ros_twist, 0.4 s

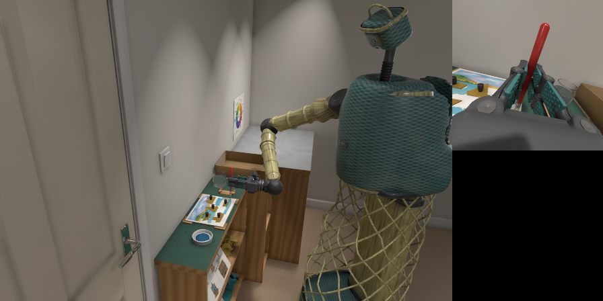R 628 -310 129, 87 -50 1, -50 -87 -2, 12. Camera 1033 1161 944, -23 -89 -38, -97 24 1

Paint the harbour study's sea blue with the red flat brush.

twist: {linear: {x: 0.024, y: -0.010, z: -0.004}, angular: {x: 0.00, y: 0.00, z: 0.00}}
gripper: {position: 0.000}
